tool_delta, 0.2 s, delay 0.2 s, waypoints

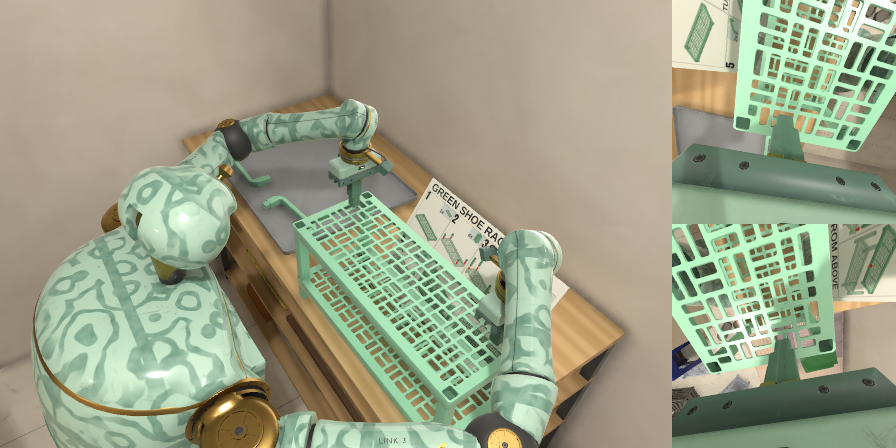R 283 766 528, -2 100 0, 84 2 54, 0. L 36 765 906, 0 100 -3, -83 -2 -56, 0. Base. Camera 1825, -1 68 73, 100 1 0

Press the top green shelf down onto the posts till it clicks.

R501556508497500501500 L499444508503500500500 B500500500
